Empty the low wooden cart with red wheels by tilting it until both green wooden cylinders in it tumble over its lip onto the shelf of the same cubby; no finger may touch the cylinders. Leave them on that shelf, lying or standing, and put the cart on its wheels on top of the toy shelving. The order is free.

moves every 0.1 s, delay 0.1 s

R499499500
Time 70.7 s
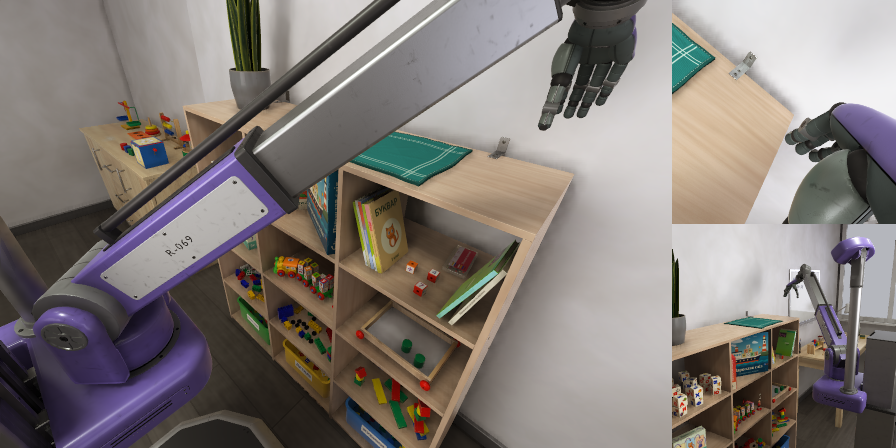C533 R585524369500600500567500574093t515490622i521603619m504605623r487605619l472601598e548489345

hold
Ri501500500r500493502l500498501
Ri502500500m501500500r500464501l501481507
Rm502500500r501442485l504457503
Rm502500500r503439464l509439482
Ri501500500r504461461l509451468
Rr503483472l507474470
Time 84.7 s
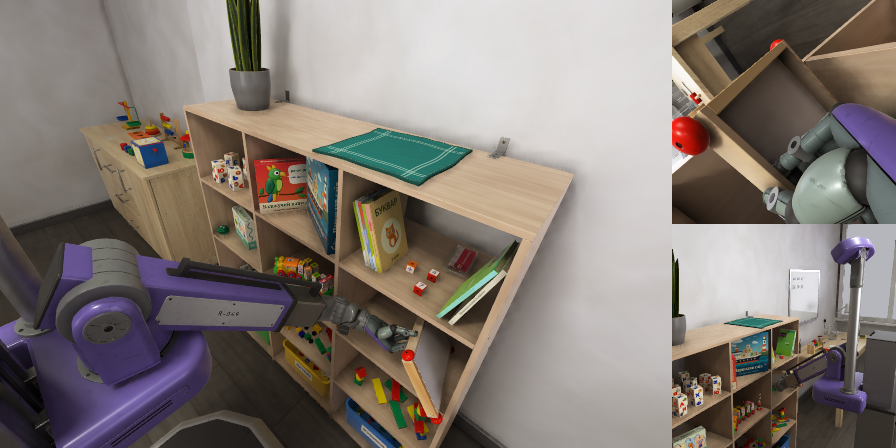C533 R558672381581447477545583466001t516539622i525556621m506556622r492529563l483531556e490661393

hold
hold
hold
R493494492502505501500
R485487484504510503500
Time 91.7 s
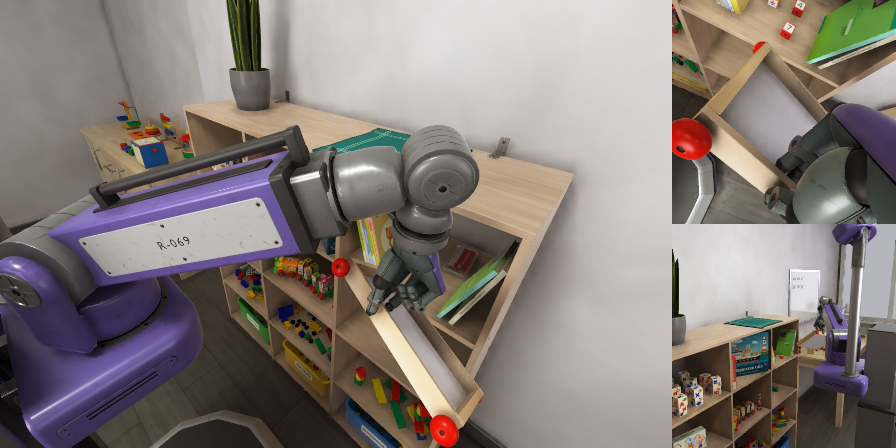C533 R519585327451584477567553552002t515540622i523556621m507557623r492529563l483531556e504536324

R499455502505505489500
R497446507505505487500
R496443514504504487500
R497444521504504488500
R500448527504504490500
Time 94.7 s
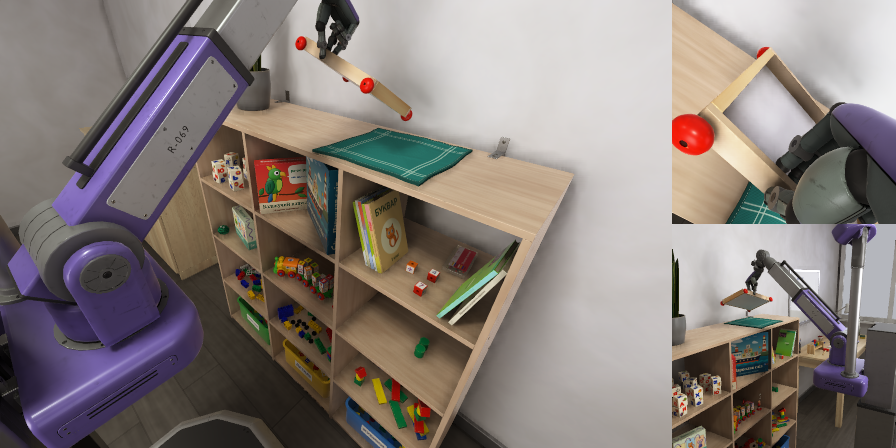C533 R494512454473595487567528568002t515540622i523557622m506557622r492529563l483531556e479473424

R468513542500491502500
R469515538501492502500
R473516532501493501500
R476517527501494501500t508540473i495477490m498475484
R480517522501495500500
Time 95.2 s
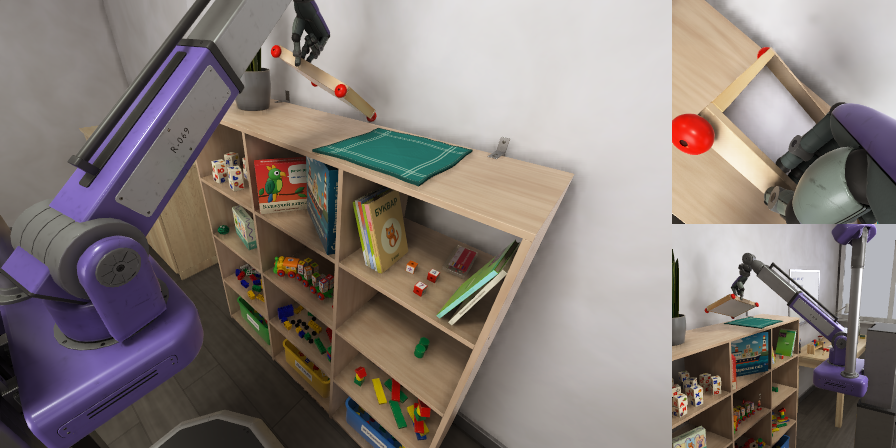C533 R477519475472594482555531577002t515540622i523557622m506557622r492529563l483531556e469478442

R483517518501496500500
R486517514
R487518512501498500500
R488518510502499499500
R488518510502500497500
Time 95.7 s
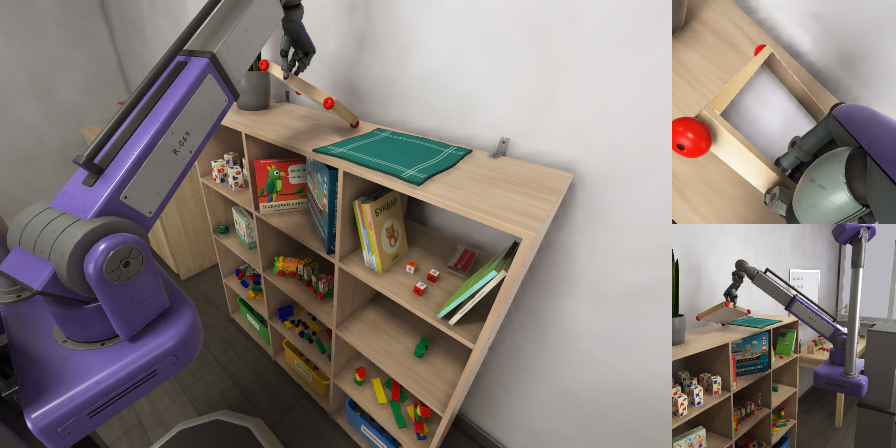C533 R468529485473594480550532581001t515540622i525556622m506557622r492529563l483531556e462487450

R488517508502500496500
R487517507502500495500
R488515506502501494500
R489513505503502493500
R491511504503502493500
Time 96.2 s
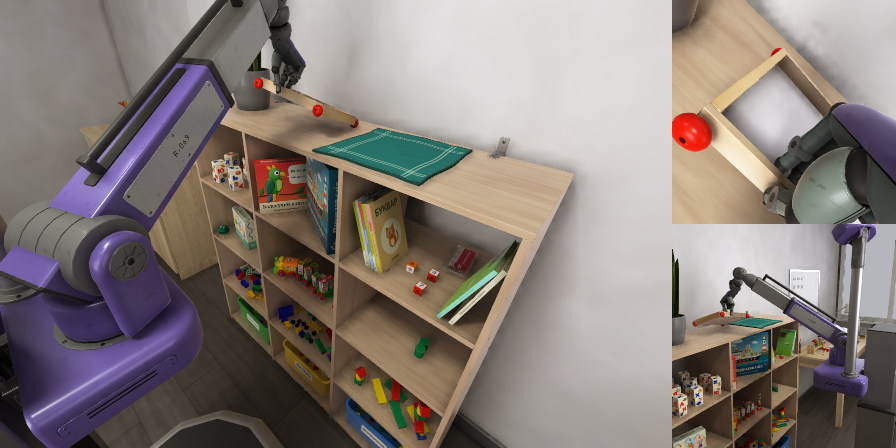C533 R461538490479596483552526581001t516540622i525556622m506555622r492529563l483531556e453496453

R491511503503502493500
R493512503503502493500
R493512502503502493500
R495512502503502494500
R495512501502502494500i494476489m498478485
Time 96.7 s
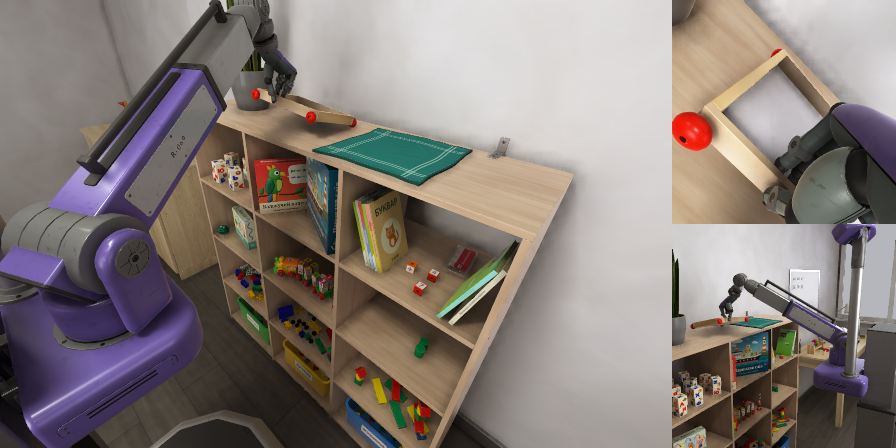C533 R457545492491599488558515580001t516540622i525556622m506555622r492529563l483531556e443503452

R496512501502502494500
R497511501503502494500
R497510500503502494500
R498510500502502495500
R498510501502502495500
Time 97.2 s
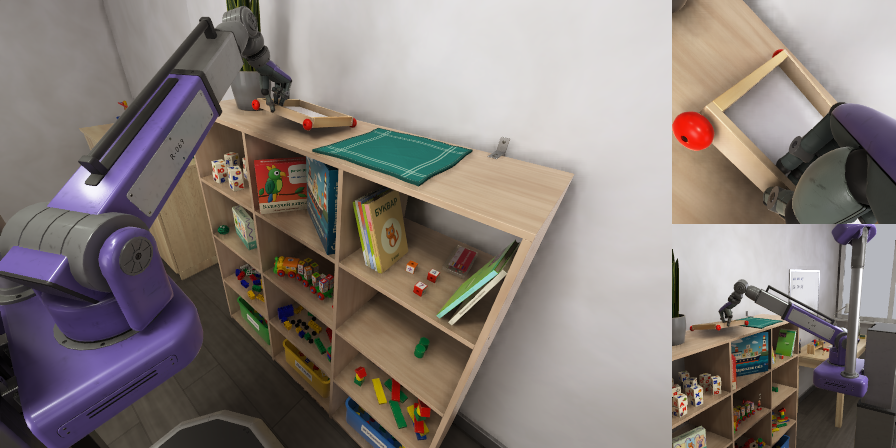C533 R456552494501600492562506578001t516540622i523557622m506556622r492529563l483531556e436511451

R498510501502502495500
R498510500503502494500
R499510500503502495500
hold
R500501499t506541473i496476489
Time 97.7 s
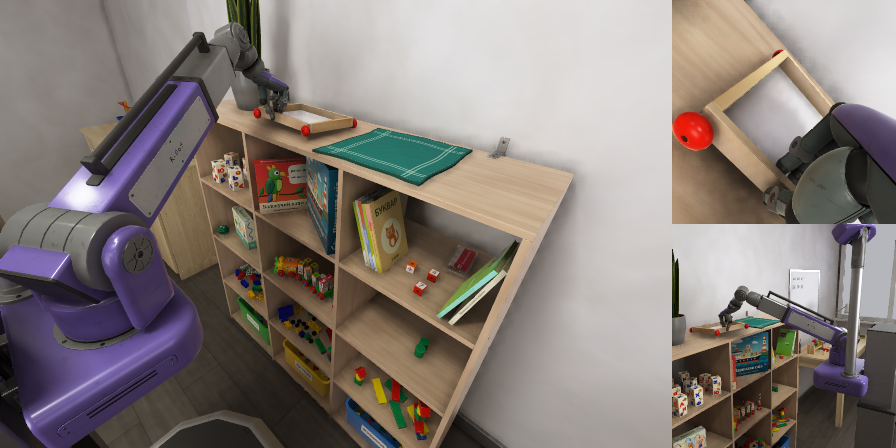C533 R455558495509599496565497576001t516540622i523557622m506555622r492529563l483531556e431518450

R500499499500500499500
hold
hold
hold
R501498498
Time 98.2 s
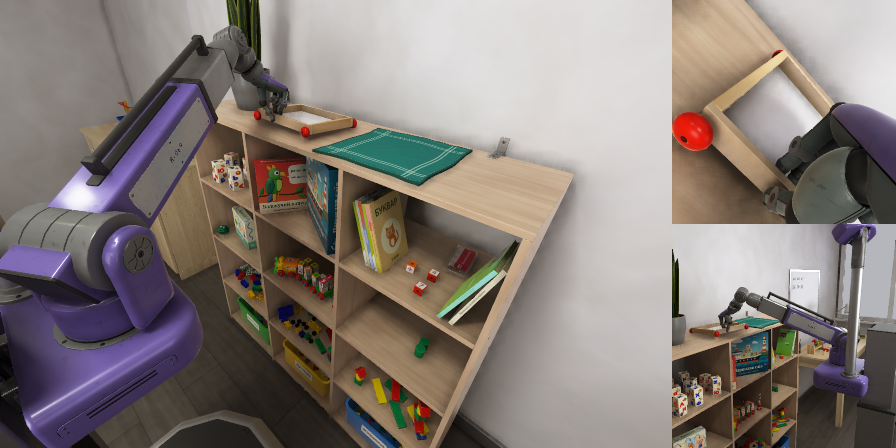C533 R455558495511599496565496576001t516539622i523557622m506555622r492529563l483531556e431519450

hold
R501498497
hold
hold
hold
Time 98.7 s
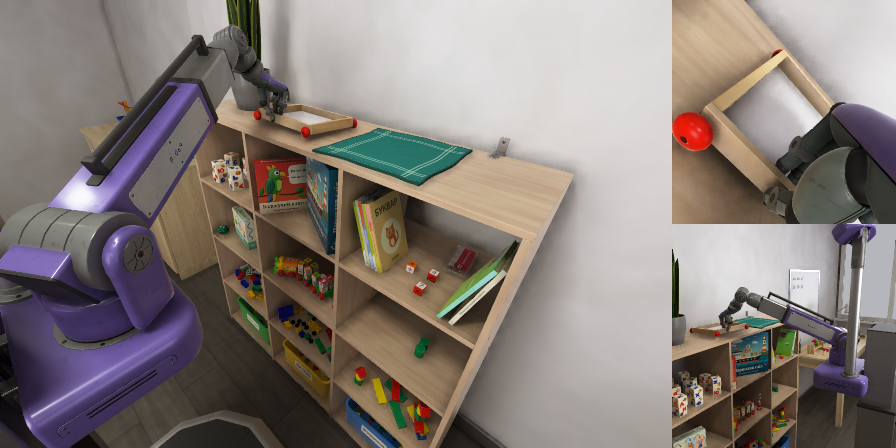C533 R455558495511599496565496576001t516539622i523556622m506555622r492529563l483531556e431519450

R500503499501501498500
R500507500502502497500
R500505500501501497500
R500501499
hold
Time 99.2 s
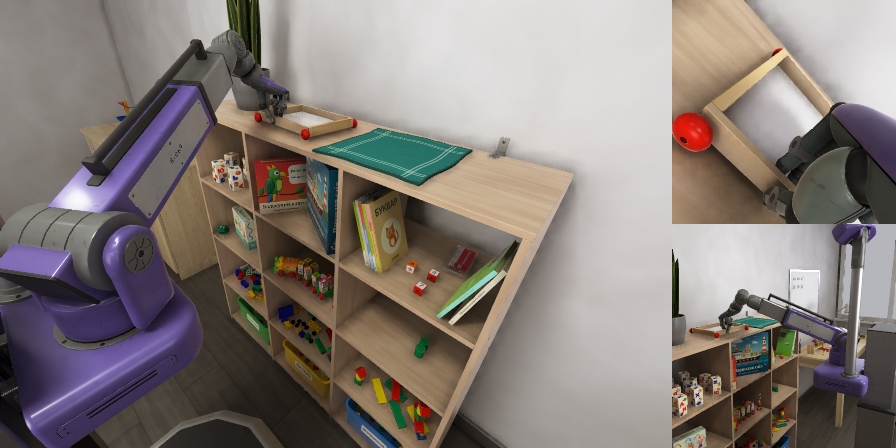C533 R455560495513599497566493575001t516539622i523556622m506555622r492529563l483531556e429521450

Rt505541473i496477490m498479486
hold
Rt502523489i498488496m499489494
Rt501500500i501500500m501500500r500501500l500501500
Rt501499500r500500499l499500500
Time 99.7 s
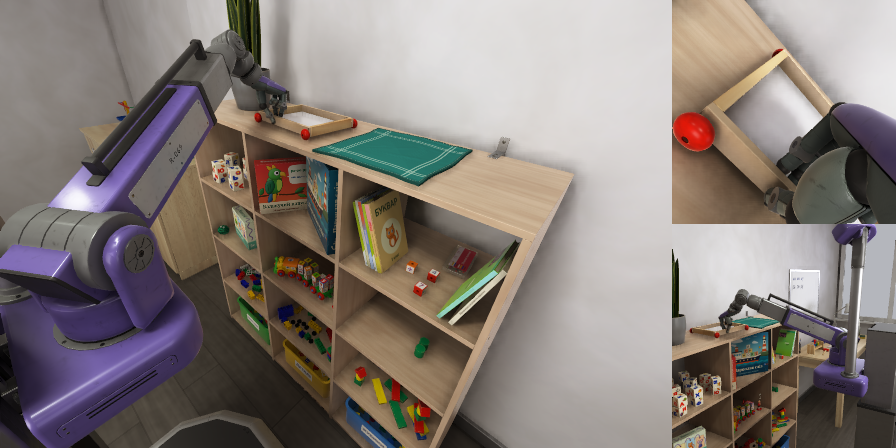C533 R455560495514599497566493575002t515539622i522557622m506556622r492529563l483531556e429521450

Ri500501500m500501500r500499500l500499500
Rt500500499r500499500l501500500
Rt500500499i500501500m500501499l501500500
Rt500496500i500505501m500505500r500501501l500500501
Rt500491500i500511501m500510500r499501506l500501505
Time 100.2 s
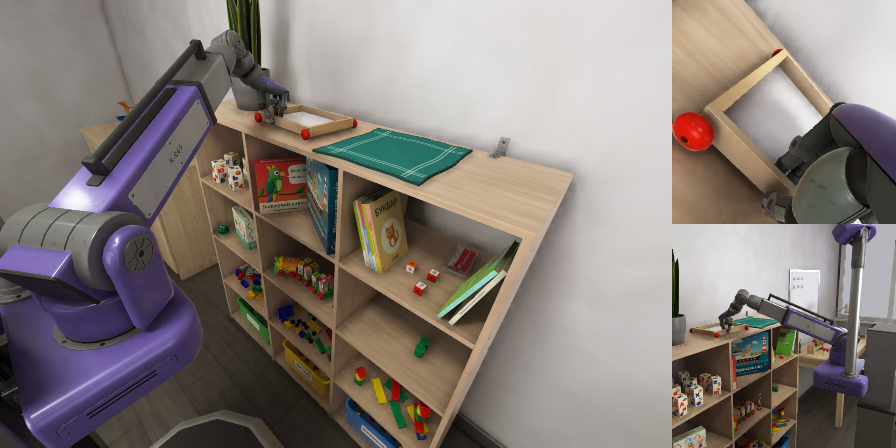C533 R455560495514599497566493575006t516537622i523558622m507558622r493528564l483531556e429521450

Rt500490500i500516501m500510501l500499508
R501501499t499494500i501516500m500506501r499502510l500501507
Ri501512499m500501501l500501509
Ri501507498m500499500r499502506
R501497499t500501500l500501502
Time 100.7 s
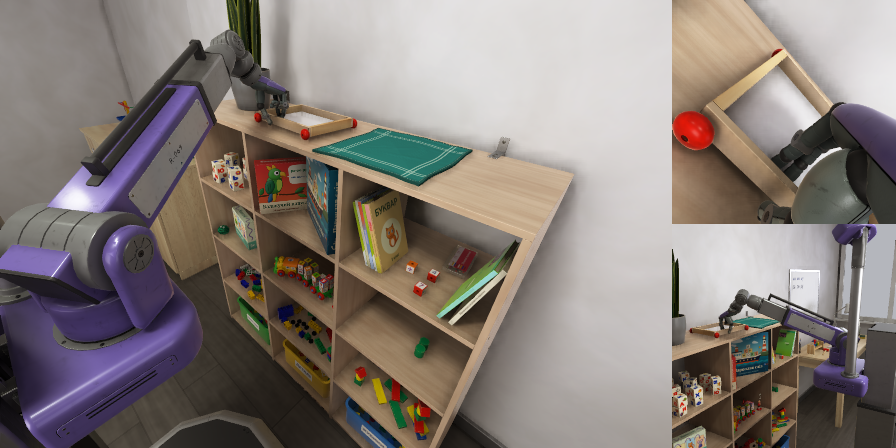C533 R455560495514599497566493575028t515527622i523573624m507568623r492530574l482531565e429522450

R501490498r500500502l500501502
R500480496i500495501r500500501l500501502
R499472493i500491501l500500503
R497467486i500491501
R493467475i500494500
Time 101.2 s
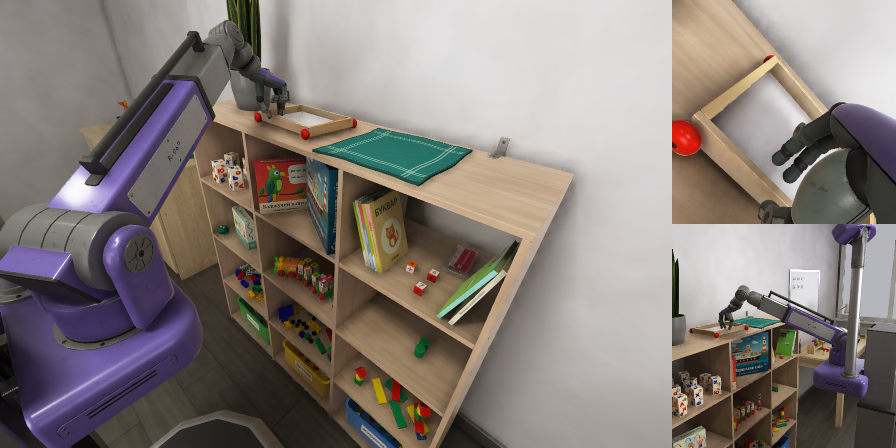C533 R455553494514599497566493575027t515528622i524573623m507567623r491531578l482532569e429516449

R489470463
R487475455
R487481454
R488488459
R492494471
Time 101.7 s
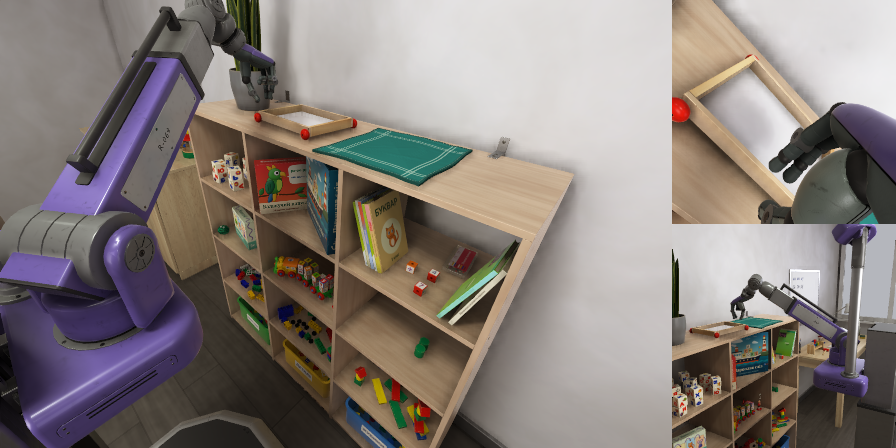C533 R450540476514599497566493575024t515528622i524567623m507567623r491531579l482532570e425505433

R496498485
hold
hold
hold
hold
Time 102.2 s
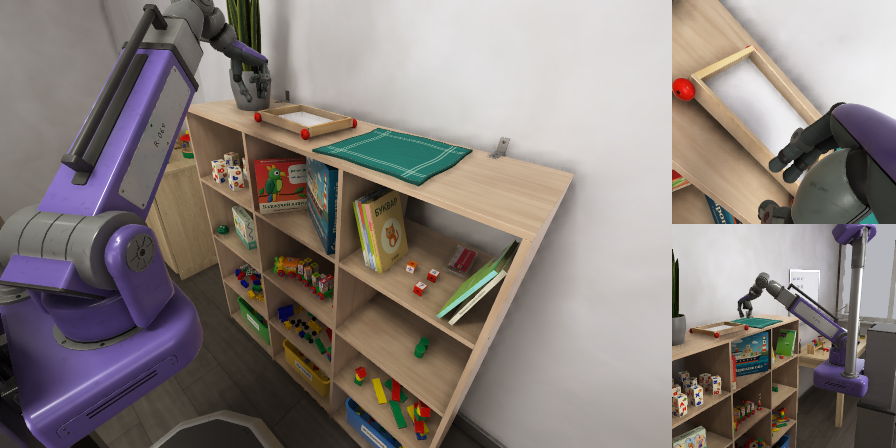C533 R448538469514599497566493575024t515528622i524567623m507567623r491531579l482532570e423505427

hold
hold
hold
R500500499
hold
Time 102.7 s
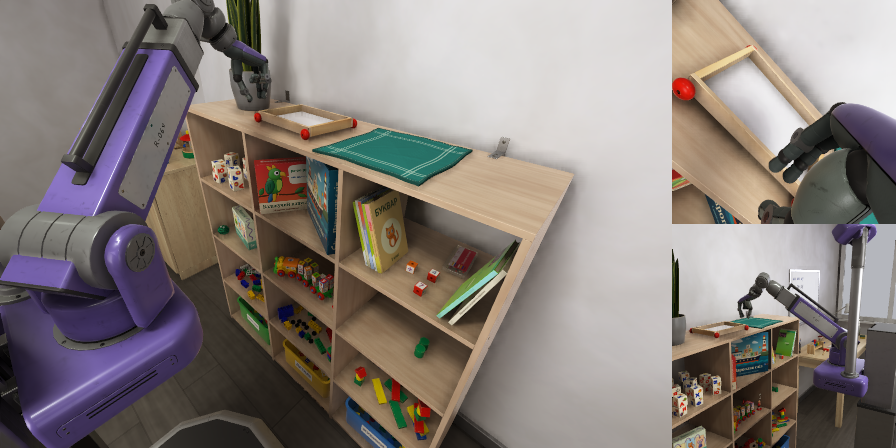C533 R448538469514599497566493575024t515528622i524567623m507567623r491531579l482532570e423505427

hold
R501499499
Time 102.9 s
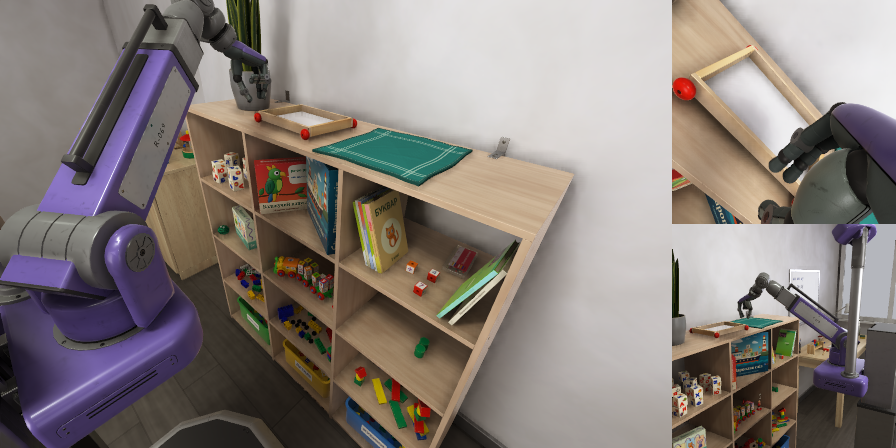C533 R448539469514599497566493575024t515528622i524567623m507567623r491531579l482532570e423505427

done
